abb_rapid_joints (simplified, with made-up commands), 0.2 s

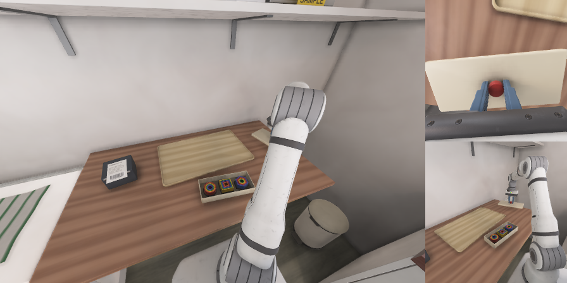R joints 45 30 82 0 68 29, 479 -418 85, 0 0 -100, 96 27 0, 24. Torso joints 396. Base. Camera 5 120 560, 74 -27 -62, -34 -94 0
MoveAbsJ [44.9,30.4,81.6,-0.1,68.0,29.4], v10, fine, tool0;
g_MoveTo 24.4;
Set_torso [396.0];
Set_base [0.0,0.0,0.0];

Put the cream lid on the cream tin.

MoveAbsJ [42.7,22.6,92.8,-0.2,64.6,21.6], v300, fine, tool0;
g_MoveTo 19.6;
